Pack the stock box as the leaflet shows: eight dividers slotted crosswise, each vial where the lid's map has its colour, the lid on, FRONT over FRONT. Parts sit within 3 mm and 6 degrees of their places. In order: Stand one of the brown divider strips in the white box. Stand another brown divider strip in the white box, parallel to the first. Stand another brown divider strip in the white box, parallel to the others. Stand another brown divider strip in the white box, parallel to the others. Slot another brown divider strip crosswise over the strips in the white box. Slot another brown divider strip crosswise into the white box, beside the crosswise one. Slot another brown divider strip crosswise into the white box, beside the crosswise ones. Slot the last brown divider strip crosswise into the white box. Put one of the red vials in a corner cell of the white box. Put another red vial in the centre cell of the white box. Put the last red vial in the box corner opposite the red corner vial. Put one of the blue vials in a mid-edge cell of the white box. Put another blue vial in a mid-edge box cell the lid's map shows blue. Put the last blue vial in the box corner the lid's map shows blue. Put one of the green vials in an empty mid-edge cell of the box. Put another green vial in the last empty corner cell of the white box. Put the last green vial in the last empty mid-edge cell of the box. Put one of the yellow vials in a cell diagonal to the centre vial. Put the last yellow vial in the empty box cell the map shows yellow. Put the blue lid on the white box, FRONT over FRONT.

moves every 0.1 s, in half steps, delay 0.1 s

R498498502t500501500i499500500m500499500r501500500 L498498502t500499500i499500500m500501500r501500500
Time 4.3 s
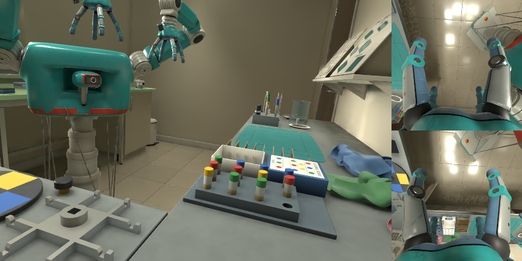C513 R420477457500600500587500550126t500427623i572500623m500572623r428500623e349437459 L471488508500600500413500450126t500573623i573500623m500427623r427500623e494448576

R488502496500496500500t500509500i491500500m500491500r509500500 L488502500500502500500t500491500i491500500m500509500r509500500
R470508485500490500500t500512500i488500500m500488500r512500500 L470510495500506500500t500488500i488500500m500512500r512500500
R445516470500480500500t500511500i489500500m500489500r511500500 L446522488500512500500t500489500i489500500m500511500r511500500
R423524458500466500500t500508499i490500499m500490499r510500499e421500450 L422534482500518500500t500492500i489500500m500511500r511500500
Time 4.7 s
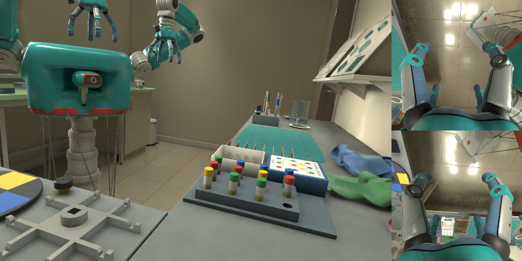C513 R414479454500600500583500556108t500439624i561500624m500561624r439500624e342437454 L465491507500600500411499455109t500561623i561500623m500439624r439500624e494447573

R411530451500454500500t500506500i490500500m500490500r510500500e410508445 L411540479500524500500t500494500i489500500m500511500r511500500
R407534449500448500500t500505500i489500500m500489500r511500500e405518447 L409544479500530500500t500495500i489500500m500511500r511500500
R407536449500444500500t500505500i488500500m500488500r512500500e407526451 L411548479500534500500t500495500i489500500m500511500r511500500
R409538449500440500500t500507500i489500500m500489500r511500500e409532455 L413552479500534500500t500494500i489500500m500511500r511500500
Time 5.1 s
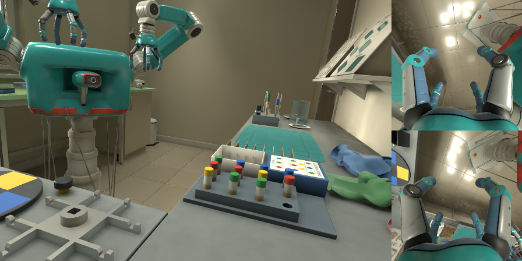C513 R395487443500600500556500583089t500446623i549500623m500549623r451500623e322440443 L445501502500600500403500475089t500554624i549500623m500451624r451500624e489441560

R411542451500438500500t500508500i489500500m500489500r511500500e413536461 L415556480500534500500t500492500i489500500m500511500r511500500
R413546453500438500500t500508500i488500500m500488500r512500500 L419562482500534500500t500491500i488500500m500512500r512500500
R415554456500442502500t500508500i488500500m500488500r512500500 L424570484500534500500t500491500i488500500m500512500r512500500e461496413
R421562458498448502500t500509500i487500500m500487500r513500500 L430574484500530500500t500491500i487500500m500513500r513500500e457502413
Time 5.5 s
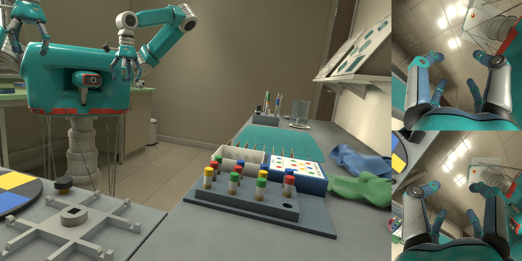C513 R376497432500600501514499599066t500456623i535500624m500535624r465500624e303449436 L427515498500600500400500500066t500544624i536500624m500464624r464500624e481439541

R431570464498458500500t500512500i487500500m500487500r513500500 L442582486500524500500t500488500i487500500m500513500r513500500e458514415
R443580470500468500500t500512500i494500500m500494500r506500500 L456588489498518500500t500488500i487500500m500513500r513500500e464524421
R461576479500480500500t500512500i494500500m500494500r506500500 L472578493498510500500t500487499i493500499m500507499r507500499e474524437
R480560489i497500499m500497499r503500499 L488558498500504500500t500487499i493500499m500507499r507500499e483520457
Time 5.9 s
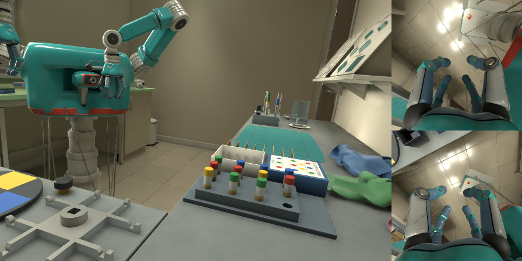C513 R363516425501600500489500599039t500472623i524500624m500524624r476500624e291458433 L417534496500600500401500515036t500528623i521500623m500479623r479500623e473443525

R492534498500498500500t500510496i482500493m500482493r518500493 L496532502t500489499i497500499m500503499r503500499
R498512502t500504500i499500500m500499500r501500500 L500512502t500492496i484500493m500516493r516500493
Rt500508497i490500496m500490496r510500496 Lt500498500i498500500m500502500r502500500
Rt500515494i483500491m500483491r517500491 Lt500495498i492500497m500508497r508500497
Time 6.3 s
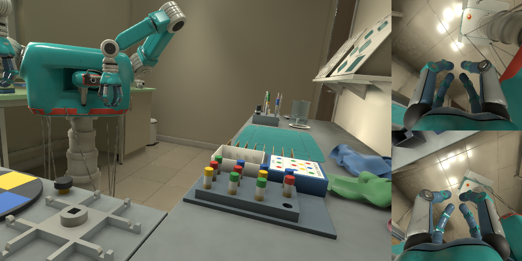C513 R363519425500600500488500599025t500478622i517500621m500517621r483500621e290460432 L417538496500600500401500515017t500518621i512500620m500488620r488500620e472445522

Rt500501500i501500500m500501500r499500500 Lt500485493i482500489m500518489r518500489
Rt500494503i511500504m500511504r489500504 Lt500501501i501500501m500499501r499500501
Rm500514506 Lt500495498i492500496m500508496r508500496
R500494502t500496502i509500503r491500503 L498494502t500506505i511500505m500490505r489500505
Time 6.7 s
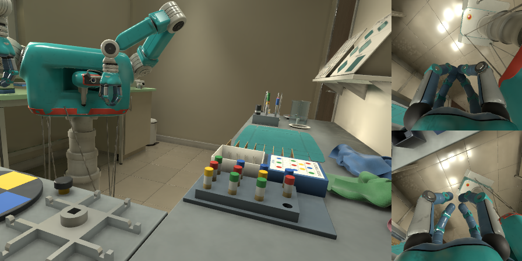C513 R363519425500600500488500599026t500479622i518500622m500518622r482500622e290460432 L417538496500600500401500515009t500513620i508500619m500491619r492500619e472445522

Lt500504503
Ri502500501r498500501
hold
hold
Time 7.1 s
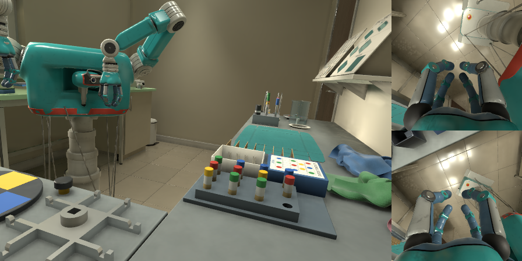C513 R363519425500600500488500599031t500478623i522500623m500522623r478500623e290460433 L416537496500600500401500515021t500517623i517500623m500483623r483500623e472444522

hold
B505500503
B512500508
B520500515
L502498498 B528501521
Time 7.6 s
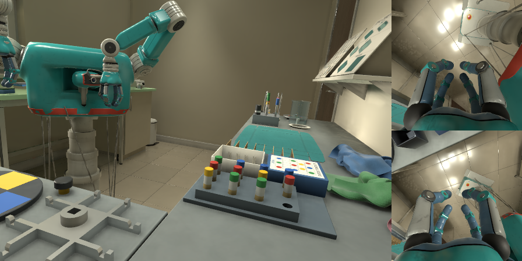C513 R366518422501600500487500599031t500478623i522500623m500522623r478500623e294460427 L419537493500600500401500514021t500517623i517500623m500483623r483500623e474444519

B535502525
R502498500 B542503526
R502498498 B549503528
B555504530
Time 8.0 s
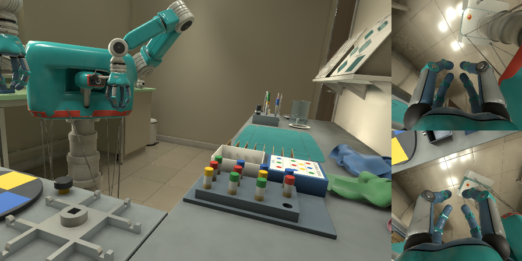C513 R384518408501600500479500598031t500478623i522500623m500522623r478500623e315460405 L431537484500600500400500505021t500517623i517500623m500483623r483500623e485444514

B560505533
B564506533
B567506533
B569507530
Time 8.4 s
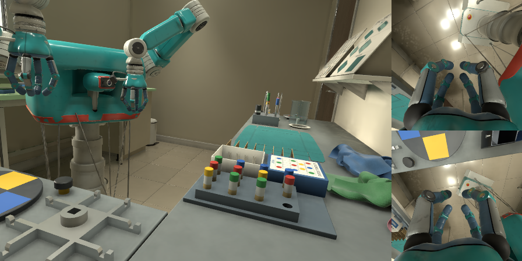C513 R417518389500600500465500594031t500478623i522500623m500522623r478500623e349460376 L452537471500600500400500491021t500517623i517500623m500483623r483500623e502445508

B571508527
B571508526
B571509525
L500498502 B569509524
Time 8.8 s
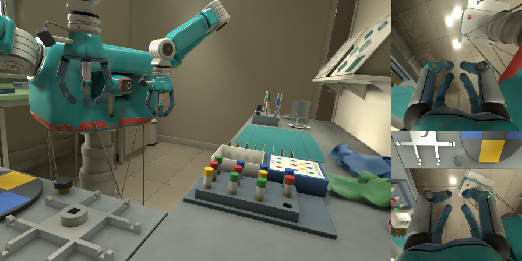C513 R455518372500600500452500588031t500478623i522500623m500522623r478500623e390460349 L479537457500600500403500477021t500517623i517500623m500483623r483500623e523445502

B566510522
B562510519
B558511516
B553511513
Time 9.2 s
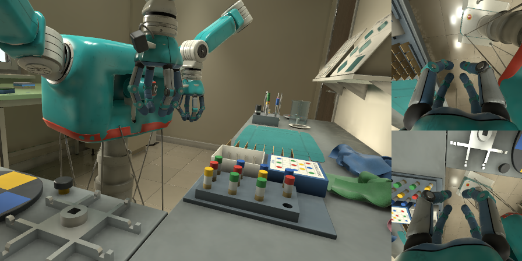C513 R496518359500600500440500580031t500478623i522500623m500522623r478500623e430460329 L507537447500600500407500463021t500517623i517500623m500483623r483500623e542444498

L498498500 B547512510
R496496502 B541512505
B533513500
B525514496
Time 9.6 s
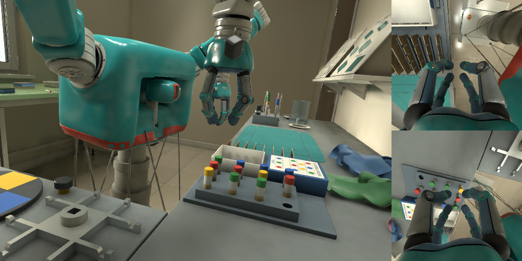C513 R520519354500600501434500575031t500478623i522500623m500522623r478500623e457460319 L524537443500600501410500456021t500517623i517500623m500483623r483500623e555445496

B518514491
B510515485
hold
hold
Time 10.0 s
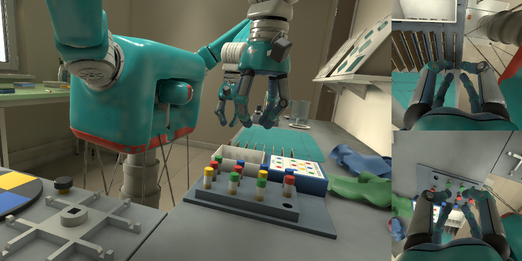C513 R526518351500600500434500575031t500478623i522500623m500522623r478500623e462460317 L530537440500600500410500456021t500517623i517500623m500483623r483500623e561444493

hold
hold
hold
hold
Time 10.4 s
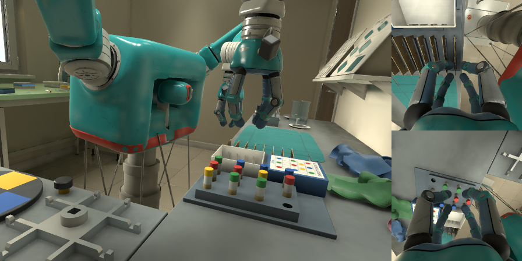C513 R525518351500600500435500576031t500478623i522500623m500522623r478500623e460460317 L530537440500600500410500457021t500517623i517500623m500483623r483500623e561445492

hold
hold
hold
L504506506 B500500500
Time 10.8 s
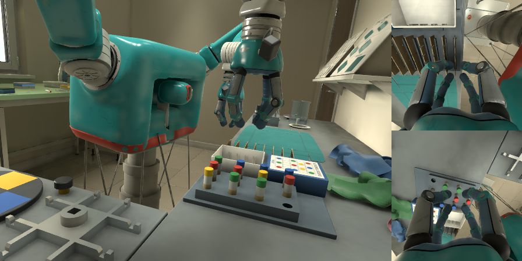C513 R525518351500600500435500576031t500478623i522500623m500522623r478500623e460460317 L530537440500600500410500457021t500517623i517500623m500483623r483500623e561445492

L508518512
L510536510
L506546508500500502500
L500542504
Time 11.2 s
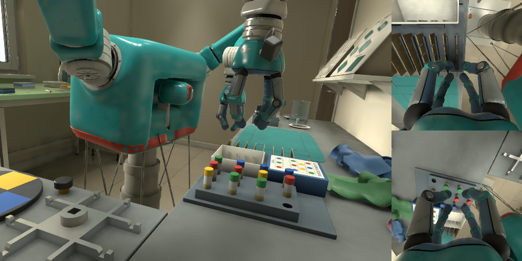C513 R525518351500600500435500576031t500478623i522500623m500522623r478500623e461460317 L532545442499600500410500457021t500517623i517500623m500483623r483500623e564448491

L500530502
L500514502
hold
hold
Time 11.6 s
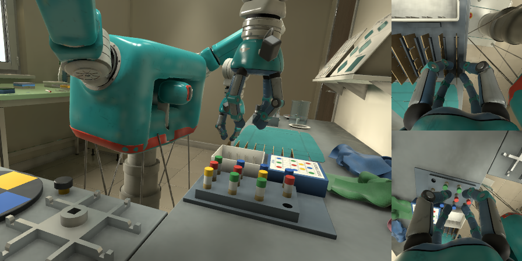C513 R525518351500600500435500576031t500478623i522500623m500522623r478500623e460460317 L532549442499600500410499457021t500517623i517500623m500483623r483500623e565451489

hold
L498510498t500496500i497500500m500504500r503500500
L498524498t500495500i496500500m500505500r504500500
L498522500i496500500m500506500r504500500e501508482
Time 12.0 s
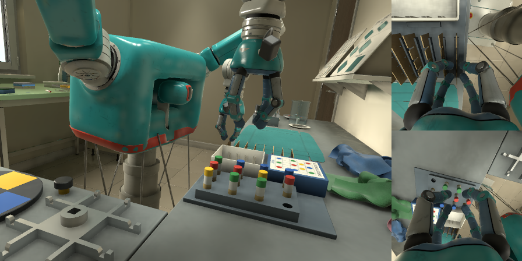C513 R525518351500600500435500576031t500478623i522500623m500522623r478500623e460460317 L532551442499600501410499457018t500515623i516500623m500484623r484500623e565452487

L498512500t500495500i496500500m500506500r504500500
Lt500495500i496500500m500506499r504500500
L500500502t500495500i496500500m500506499r505500500
Lt500495500i495500500m500506500r505500500
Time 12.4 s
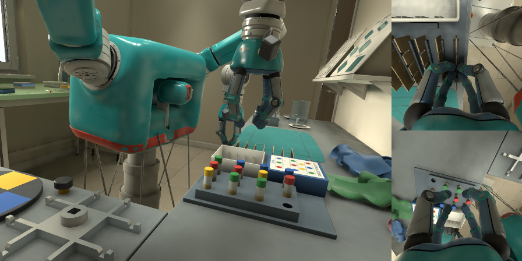C513 R525518351500600500435500576031t500478623i522500623m500522623r478500623e460460317 L531554442499600500410499457006t500510623i512500623m500490623r488500623e565453486

Lt500501500i495500500m500501500r505500500
Lt500501499i495500500m500500499r501500500
L498496500t500495497i495500497m500507496r505500497
L498478500t500489495i489500493m500515492r512500493
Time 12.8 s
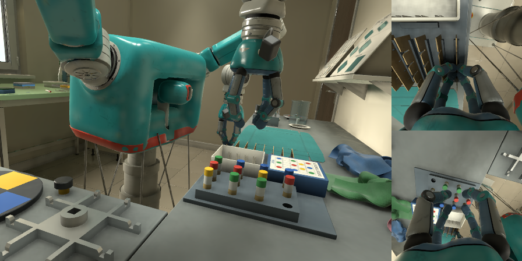C513 R525518351500600500435500576031t500478623i522500623m500522623r478500623e460460317 L532554442499600500410499457005t500510623i509500624m500491624r491500624e565453486

L498456500t500485492i483500488m500521487r519500488
L498436500498498500500t500485492i482500488m500521487r519500488
L496428492t500486492
L491442464500494500500t500487492r518500488
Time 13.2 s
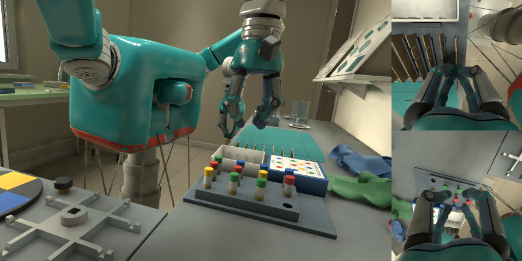C513 R525518351500600500435500576031t500478623i522500623m500522623r478500623e460460317 L532542441499600499410499456000t500507623i507500622m500493623r493500623e563447493

L486466432502488500500e475488449
L483486407502484498500
L483496397500482498500
L481500397498482500500
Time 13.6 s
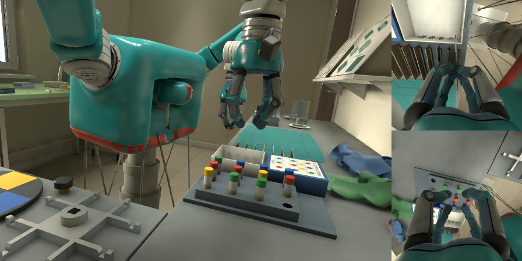C513 R525518351500600500435500576031t500478623i522500623m500522623r478500623e460460317 L529538426500600501415500448000t500507623i507500622m500493623r493500623e558447478

L483504403498484500500
L486510430498490500500
L491514458500494500500e483516461
L497510482
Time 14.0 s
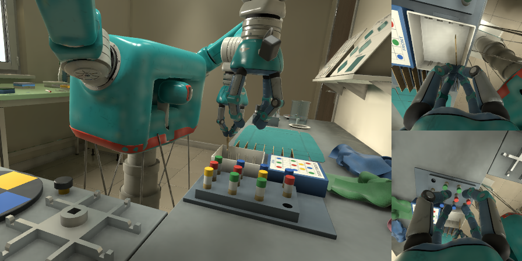C513 R525518351500600500435500576031t500478623i522500623m500522623r478500623e460460317 L526539408499600500420499440000t500507623i507500622m500493623r493500623e553452465

L498502494
hold
hold
L500506500500504500500
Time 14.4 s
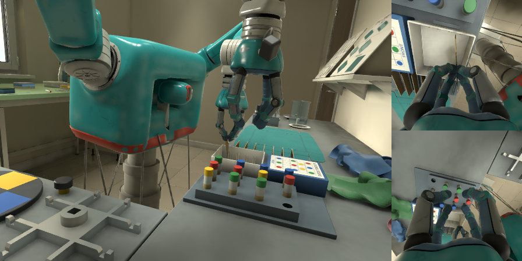C513 R525518351500600500435500576031t500478623i522500623m500522623r478500623e460460317 L526541407499600500421500439000t500507623i507500622m500493623r493500623e552452464

L502514500500508500500
L500516500502516500500
L500512500502524500500
L498510500500528500500
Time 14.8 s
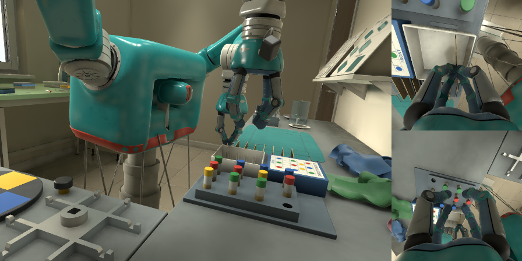C513 R525518351500600500435500576031t500478623i522500623m500522623r478500623e460460317 L526544406499600501414500448000t500507623i507500622m500493623r493500623e554455463

L498510502498524500500
L498514502500514500500
L498516500
L498518500
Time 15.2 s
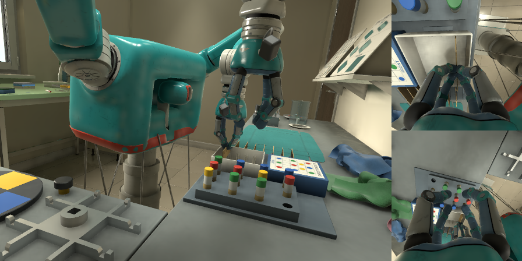C513 R525518351500600500435500576031t500478623i522500623m500522623r478500623e460460317 L526547406499600501409500459000t500507623i507500622m500493623r493500623e555458462

L500520502
L500518502
L500512500
L498504500
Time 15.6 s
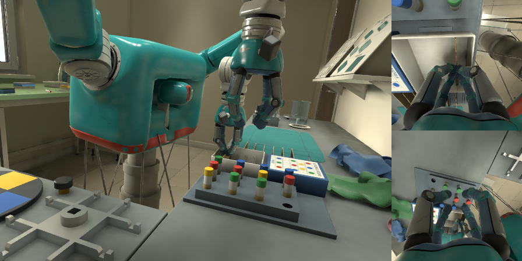C513 R525518351500600500435500576031t500478623i522500623m500522623r478500623e460460317 L526552406499600501409500459000t500507623i507500622m500493623r493500623e555460461

L498500500
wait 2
L498498502t500490494i486500491m500515491r514500491
L498500502t500497498i495500497m500505497r505500497
Lt500501500i501500500m500499500r499500500
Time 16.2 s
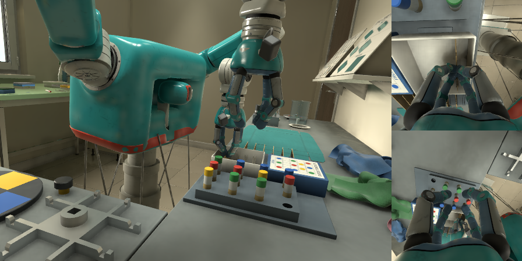C513 R525518351500600500435500576031t500478623i522500623m500522623r478500623e460460317 L526552406499600501409500459000t500507623i507500623m500493623r492500623e555460461

Lt500502500i502500500m500498500r498500500
L500496500t500503500i503500500m500497500r497500500
L502496500t500504500i504500500m500496500r496500500
L504496498t500509500i509500500m500491500r491500500
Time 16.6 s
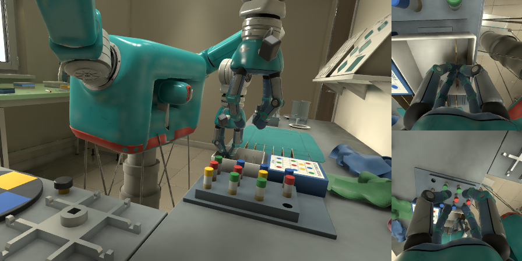C513 R525518351500600500435500576031t500478623i522500623m500522623r478500623e460460317 L526552406499600501409500459009t500512623i512500623m500489623r488500623e555460461

L504494498t500507500i507500500r493500500
L500478500t500504500i504500500m500495500r496500500
L500462508
L509462534e507466536
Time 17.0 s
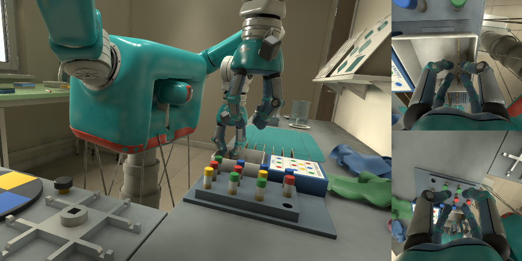C513 R525518351500600500435500576031t500478623i522500623m500522623r478500623e460460317 L527548407499600501409500459021t500517623i517500623m500483623r483500623e555459462

L522472563
L529484587498498500500
L533496599498496500500
L535502603
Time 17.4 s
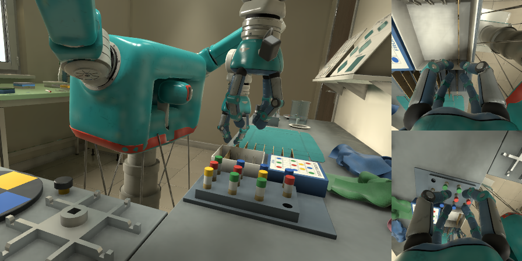C513 R525518351500600500435500576031t500478623i522500623m500522623r478500623e460460317 L534545426500600500410500457021t500517623i517500623m500483623r483500623e561452478

L531508597500498502500e525488587
L524516573e516496558
L513520542e513506528
L503514518
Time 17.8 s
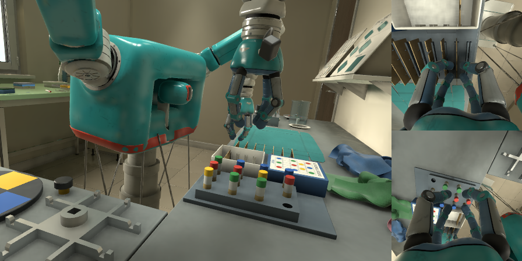C513 R525518351500600500435500576031t500478623i522500623m500522623r478500623e460460317 L538549439499600500410499457021t500517623i517500623m500483623r483500623e566451491

L502504506
hold
hold
L498510500500498498500t500495500i497500500m500505500r504500500
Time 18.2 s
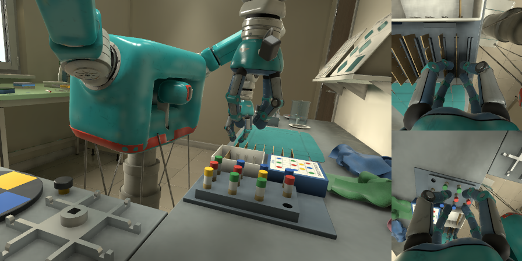C513 R525518351500600500435500576031t500478623i522500623m500522623r478500623e460460317 L539549440499600500410499457021t500517623i517500623m500483623r483500623e566452492

L498522500i496500500
L498522502t500494500i496500500m500506500r505500500
L498512500t500494500i495500500m500506500r505500500
L498504500t500495500i495500500m500506500r505500500
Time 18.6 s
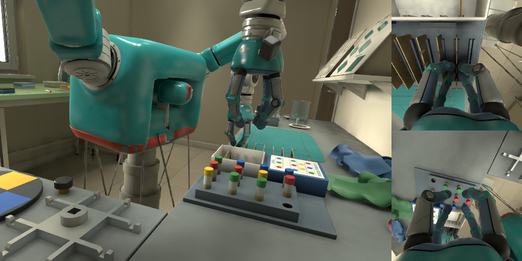C513 R525518351500600500435500576031t500478623i522500623m500522623r478500623e460460317 L539554440499600500410499456009t500511624i513500623m500489624r488500623e567454489

Lt500494500i495500500m500506500r505500500
Lt500499500i495500500m500502499r505500500
Lt500500499i497500500r506500500
Lt500497498i498500499m500504498r502500499
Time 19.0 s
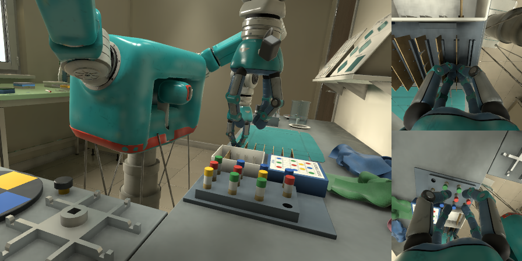C513 R525518351500600500435500576031t500478623i522500623m500522623r478500623e460460317 L538554440500600500410499456005t500509624i509500624m500491624r492500625e567454489

L500494502t500491496i491500495m500512495r509500495
L498478502t500486493i484500490m500519489r515500489
L498458500t500484491i480500487m500522486r520500486
L498436498
